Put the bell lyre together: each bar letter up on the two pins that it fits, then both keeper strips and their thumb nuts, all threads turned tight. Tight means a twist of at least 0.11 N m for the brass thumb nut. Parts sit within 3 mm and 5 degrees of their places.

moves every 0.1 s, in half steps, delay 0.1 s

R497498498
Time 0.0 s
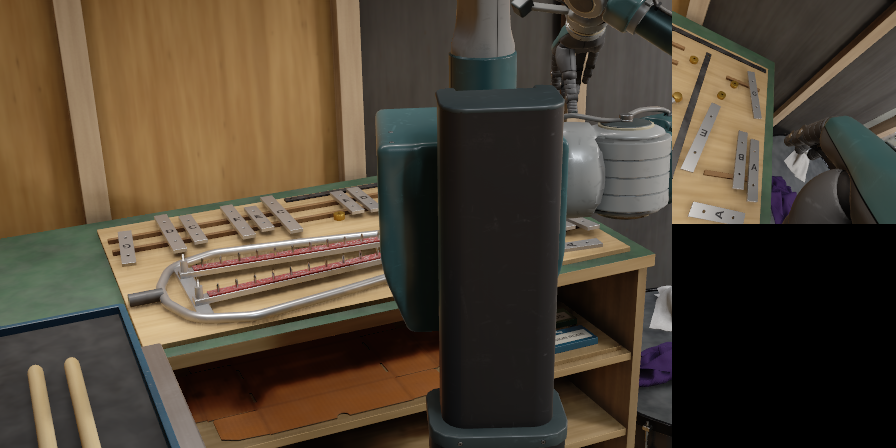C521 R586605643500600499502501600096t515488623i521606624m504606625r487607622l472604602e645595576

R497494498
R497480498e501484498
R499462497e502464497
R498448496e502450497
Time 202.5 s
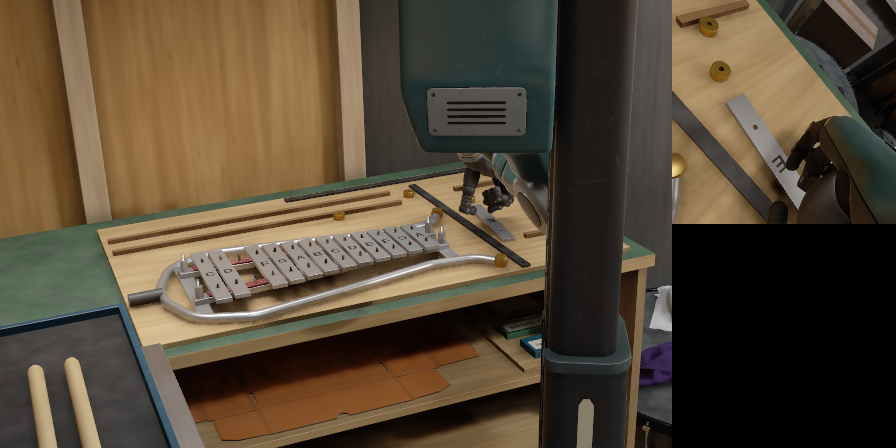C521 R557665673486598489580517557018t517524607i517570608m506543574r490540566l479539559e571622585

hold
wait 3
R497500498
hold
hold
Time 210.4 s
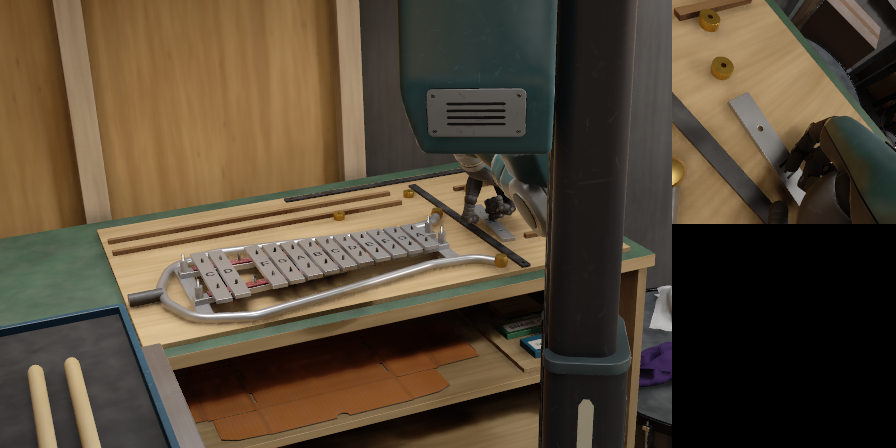C521 R559670675486599490580517557017t517524607i517568607m506543574r490540566l479539559e570623585

R515502509
Ri499504502
R502500501
R499490497i499504502
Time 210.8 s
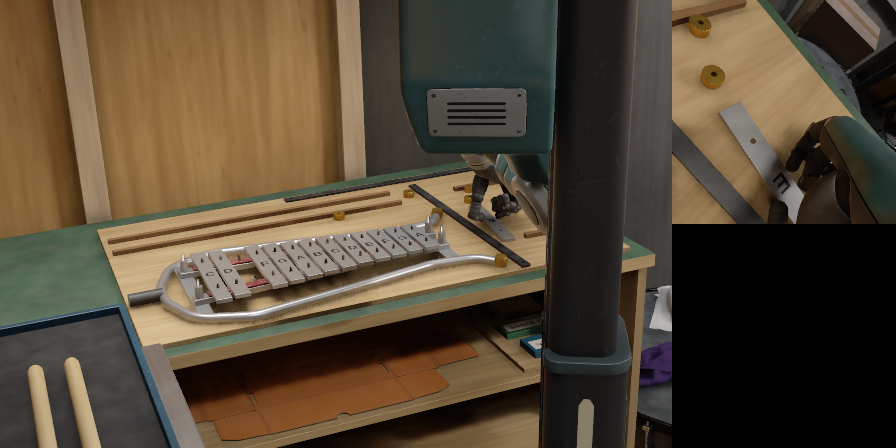C521 R562670677486599490580517557017t517524607i517569607m506543574r490540566l479539559e571623586

R501480498500502500500
R503476502502510497500i500499500
R506480506504520493500i500498499
R506488509505526489500
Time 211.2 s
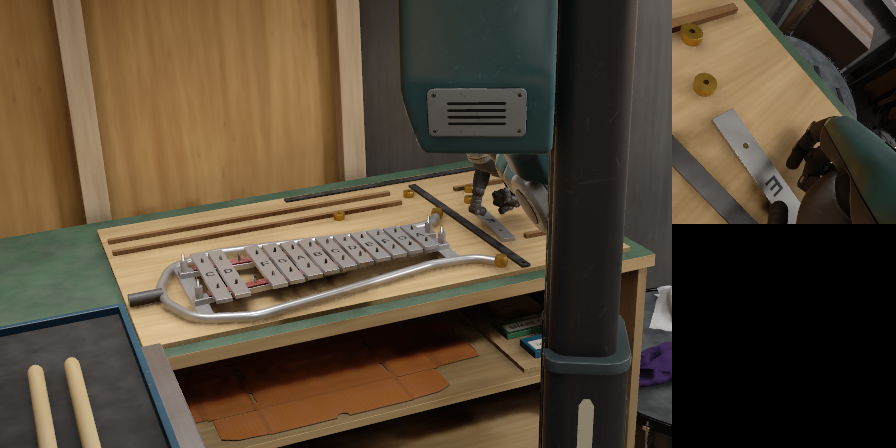C521 R563667677487599491583516554019t517524607i516572609m506543574r490540566l479539559e571622587

R507492507506530487500i500499499
R507498507506532487500
R510502506506532487500
R509506508506530487500
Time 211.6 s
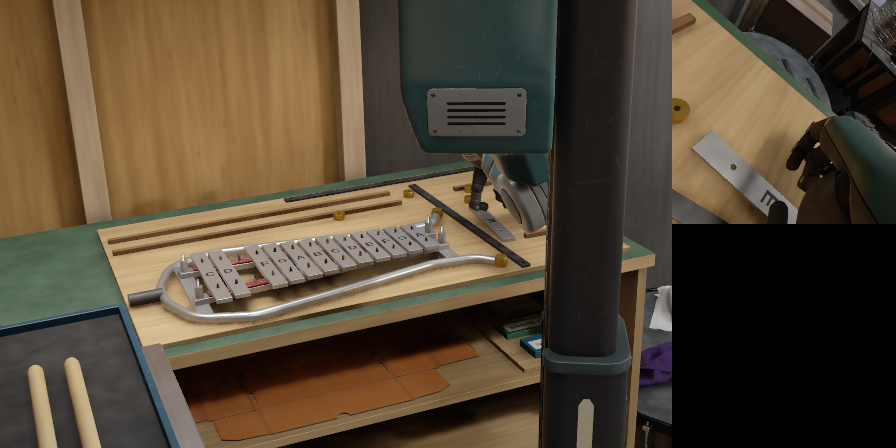C521 R565666680495600497594505533018t517524607i517570608m506543574r490540566l479539559e565624591

R507510507505526489500
R504508505504516493500
hold
R499498497
